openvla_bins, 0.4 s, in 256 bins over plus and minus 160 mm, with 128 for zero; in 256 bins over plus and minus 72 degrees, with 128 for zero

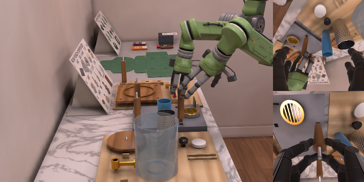R 159 7 1503, -17 93 33, -1 34 -94, 20, tips 18 -16 146, 18 20 146, -18 6 142, -18 -6 142. L 214 -17 1328, -37 64 68, -72 27 -64, 126, tips 18 74 146, 18 -74 147, -18 -74 147, -18 74 146. Base. Camera 697, -4 -94 -35

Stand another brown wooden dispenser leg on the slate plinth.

129 141 133 128 128 128 10 128 128 128 128 128 128 128 128 128 128 128 128 128 128 128 128 128 128 255 128 128 128 128 128 128 128 128 128 128 128 128 128 128 128
